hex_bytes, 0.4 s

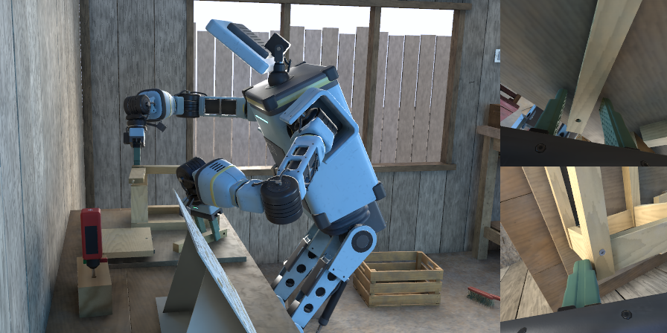R -367 434 2000, 4 94 -33, 13 -33 -93, 0. L -105 571 1717, 22 94 26, -77 1 64, 44. Base. Camera 1405, 0 21 98, 100 -2 0

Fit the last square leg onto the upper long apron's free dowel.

800800800800800800FF4800803807800800800E47800800800
